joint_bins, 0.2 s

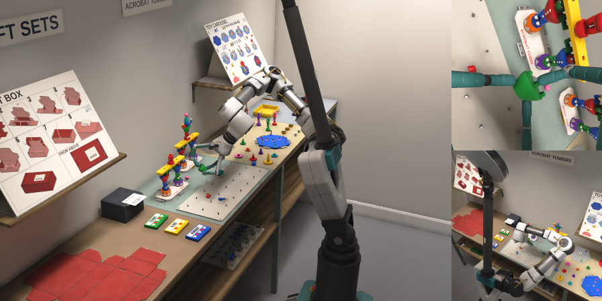R joints 139 31 -101 122 -103 75 -37, 594 2 77, 60 10 -80, 56 -76 32, 35, tips 0 -23 167, 20 12 167, -21 12 167. Torso joints 127. Camera -229 1682 1002, 35 -84 -40, -92 -39 0

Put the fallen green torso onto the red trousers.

132 117 127 132 104 139 152 28 128 128 128 128 128 128 128 128 128 128
